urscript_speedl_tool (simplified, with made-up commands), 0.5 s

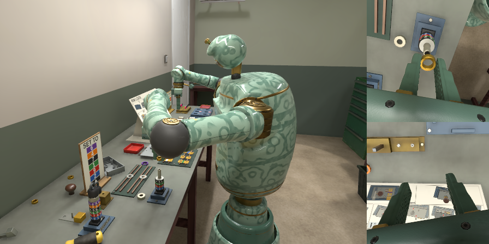R -30 359 1470, -1 100 0, -1 0 -100, 50. L -88 388 804, 1 100 1, 97 -1 -23, 20. Base. Camera 558, 0 30 95, 100 0 0

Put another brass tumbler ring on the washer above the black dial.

right: speedl(in_tool([0.000, 0.000, 0.000, 0.00, 0.00, 0.00]), a=5)
right: rq_move(138)
left: speedl(in_tool([-0.008, 0.000, 0.041, 0.00, 0.00, 0.00]), a=5)
left: rq_move(255)
set_base([0.000, 0.000, 0.000])
